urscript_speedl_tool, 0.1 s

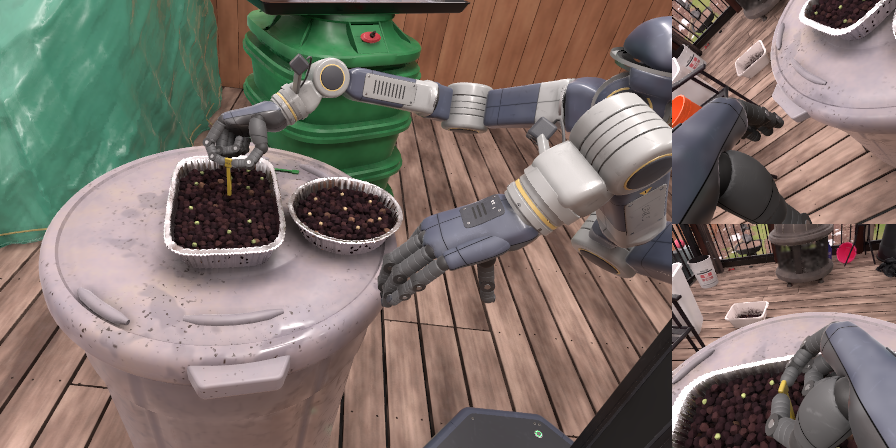R -140 401 670, -20 68 -70, -97 -6 22, 2, tips 18 34 107, 18 57 109, 7 45 62, -10 42 56, -22 42 51. L 158 364 385, 0 100 0, 100 0 -5, 96, tips 15 12 123, 21 -106 124, 4 -106 125, -13 -107 122, -28 -104 102. Camera 1327, 6 59 80, 99 -11 0

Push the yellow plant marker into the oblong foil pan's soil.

speedl(in_tool([-0.037, -0.001, 0.028, 0.00, 0.00, 0.00]), a=5) # right
rq_move(255) # right
set_thumb([0.000, 0.000, 0.000]) # right
set_index([0.000, 0.000, 0.000]) # right
set_middle([0.000, 0.000, 0.000]) # right
set_ring([0.000, 0.000, 0.000]) # right
set_little([0.000, 0.000, 0.000]) # right
speedl(in_tool([0.000, 0.000, 0.000, 0.00, 0.00, 0.00]), a=5) # left
rq_move(0) # left
set_thumb([0.000, 0.000, 0.000]) # left
set_index([0.000, 0.000, 0.000]) # left
set_middle([0.000, 0.000, 0.000]) # left
set_ring([0.000, 0.000, 0.000]) # left
set_little([0.000, 0.000, 0.000]) # left
